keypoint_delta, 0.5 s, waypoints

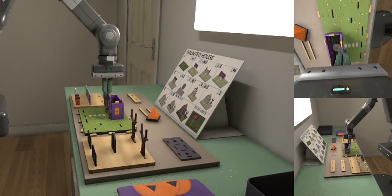R -138 266 991, 0 100 0, -95 0 -31, 3. Base. Camera 366, 1 26 97, 100 -4 0

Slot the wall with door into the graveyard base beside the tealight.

R500510500496500498504500501
